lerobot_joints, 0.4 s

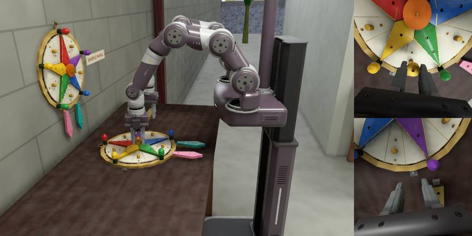R joints -7 34 32 83 1 31 104, 476 -136 96, 0 1 -100, 99 -14 0, 39. L joints -6 34 33 80 -1 32 103, 483 151 92, 0 1 -100, -99 -11 0, 27. Torso joints 784. Base. Camera 254 1251 642, 5 -93 -37, -100 -5 -2
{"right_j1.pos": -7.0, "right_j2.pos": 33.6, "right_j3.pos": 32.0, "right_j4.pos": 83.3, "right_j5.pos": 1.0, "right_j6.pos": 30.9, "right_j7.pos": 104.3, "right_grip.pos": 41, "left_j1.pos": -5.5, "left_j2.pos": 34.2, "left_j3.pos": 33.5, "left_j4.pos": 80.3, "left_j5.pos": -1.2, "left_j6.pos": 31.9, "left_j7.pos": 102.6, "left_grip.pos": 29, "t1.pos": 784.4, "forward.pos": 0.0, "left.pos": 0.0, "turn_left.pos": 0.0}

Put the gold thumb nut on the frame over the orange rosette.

{"right_j1.pos": 5.2, "right_j2.pos": 38.5, "right_j3.pos": 29.0, "right_j4.pos": 77.4, "right_j5.pos": 0.0, "right_j6.pos": 34.8, "right_j7.pos": 92.9, "right_grip.pos": 41, "left_j1.pos": -16.3, "left_j2.pos": 40.3, "left_j3.pos": 29.7, "left_j4.pos": 72.9, "left_j5.pos": -0.5, "left_j6.pos": 36.7, "left_j7.pos": 153.9, "left_grip.pos": 23, "t1.pos": 784.5, "forward.pos": 0.1, "left.pos": 0.0, "turn_left.pos": 0.0}
